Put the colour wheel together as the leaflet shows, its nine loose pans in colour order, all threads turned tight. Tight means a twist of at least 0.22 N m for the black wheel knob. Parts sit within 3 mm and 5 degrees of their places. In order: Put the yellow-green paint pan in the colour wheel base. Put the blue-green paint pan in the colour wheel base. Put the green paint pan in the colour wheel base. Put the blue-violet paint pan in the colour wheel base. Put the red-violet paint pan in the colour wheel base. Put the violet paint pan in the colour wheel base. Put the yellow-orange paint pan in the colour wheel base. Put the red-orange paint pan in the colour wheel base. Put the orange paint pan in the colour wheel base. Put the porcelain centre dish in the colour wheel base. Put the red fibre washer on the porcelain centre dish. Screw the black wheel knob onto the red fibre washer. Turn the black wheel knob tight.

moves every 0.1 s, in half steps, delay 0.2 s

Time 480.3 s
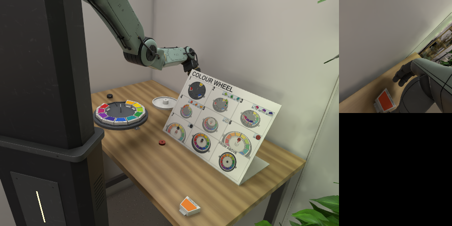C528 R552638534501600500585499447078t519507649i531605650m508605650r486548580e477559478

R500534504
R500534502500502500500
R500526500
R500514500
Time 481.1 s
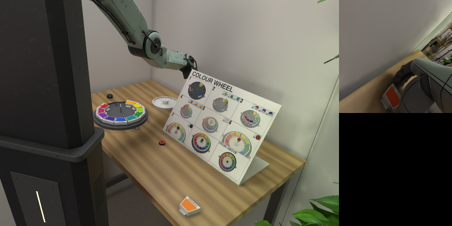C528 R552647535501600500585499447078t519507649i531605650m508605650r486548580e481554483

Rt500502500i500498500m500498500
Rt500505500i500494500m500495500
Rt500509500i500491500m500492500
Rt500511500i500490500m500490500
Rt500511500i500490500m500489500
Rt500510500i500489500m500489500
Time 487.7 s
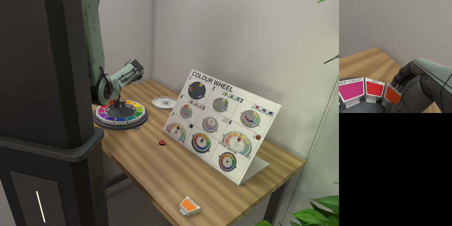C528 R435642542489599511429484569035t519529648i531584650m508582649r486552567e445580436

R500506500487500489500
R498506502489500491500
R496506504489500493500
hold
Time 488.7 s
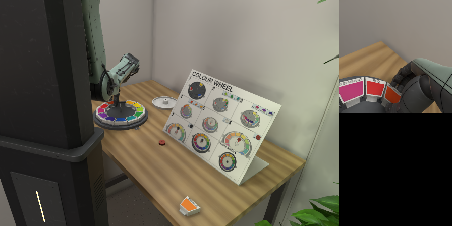C528 R435643543498600499429499570035t519528648i532583650m508581649r486552567e446579441

Rt500499500
R500500498t500499500i500501500m500501500
R500498498i500501500m500501500
R502486500500500500500t500495500i500505500m500506500r500500501
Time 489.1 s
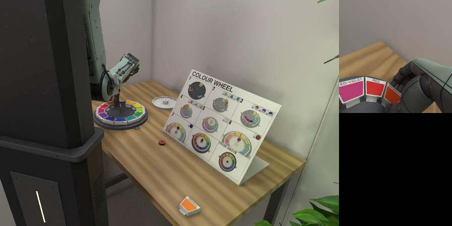C528 R435643543498600499429499570039t519526649i532585651m508583650r486552567e446579441

R504472500t500492500i499509499m500509500r500498506
R515454491498506500500t500490500i499511499m500511500
R531438480498514502500t500489500i499510499m500511500r500499506
R554428466496522504500t500489500i500510500m500511500r500499506
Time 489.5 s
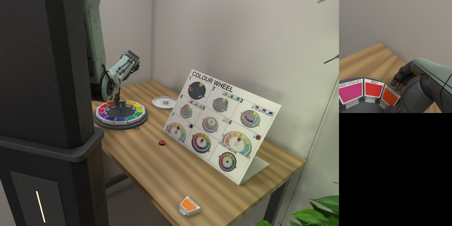C528 R436637542498600499430499571055t519519649i531593650m508592650r486550572e446579440

R573426455494530504500t500489500i500510500m500511500r500499506
R584428446492534505500t500491500i500509500m500509500
R588438438492534505500t500495500i500505500m500506500r500499502
R591452431492534505500
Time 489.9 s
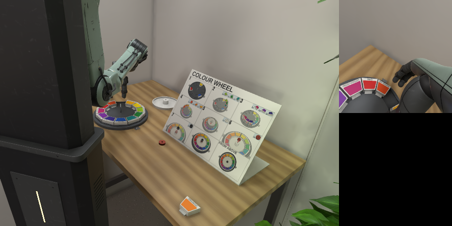C528 R448623534495600498444499583078t519507649i531605650m508604650r486549578e445580434

R591468427490530505500r500500501
R583486426490526505500
R575500429492522503500
R564510435492516501500
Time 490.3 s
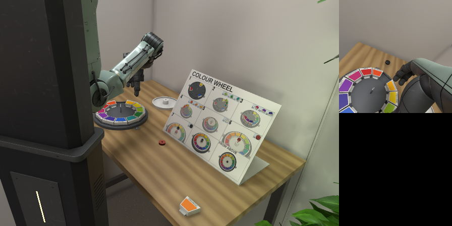C528 R469613517488599495467501594086t519503649i531608650m508608650r486549580e442580425

R552516446492512501500
R530512468
R509506489
hold
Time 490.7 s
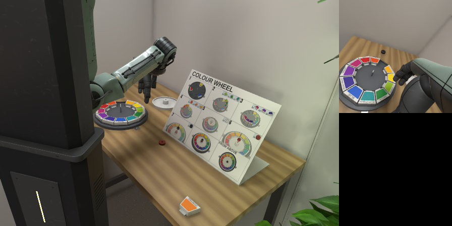C528 R480616505486599493476504597086t519503649i531608650m508608650r486549580e440580423

R500500500
hold
B492500500
B478500500
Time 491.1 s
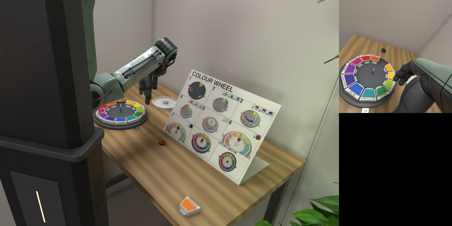C528 R480616505487599492476505597086t519503649i531608650m508608650r486549580e440580424

B465500500
B457500500
B454500500
B458500500
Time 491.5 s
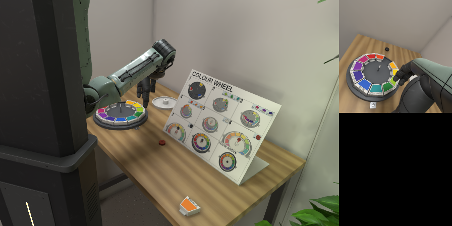C528 R477616492487599492476505597086t519503649i531608650m508608650r486549580e437580411

B468500500
B482500500
hold
hold
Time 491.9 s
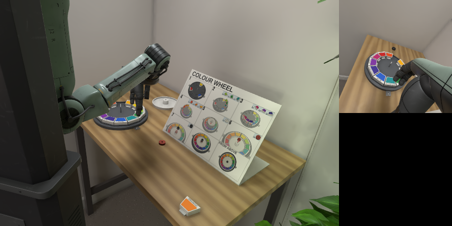C528 R473615478487599492476504597086t519503649i531608650m508608650r486549580e434580398

hold
hold
hold
R520502475498506502500
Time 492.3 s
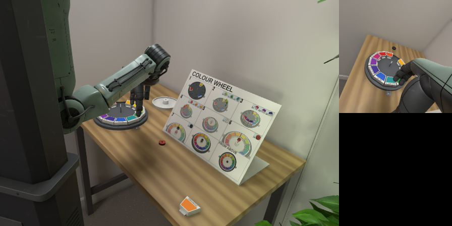C528 R474616478487599492476505597086t519503649i531608650m508608650r486549580e434580397

R545508453498512502500
R558510440498516502500
R561510431496518502500
R564512419496522502500
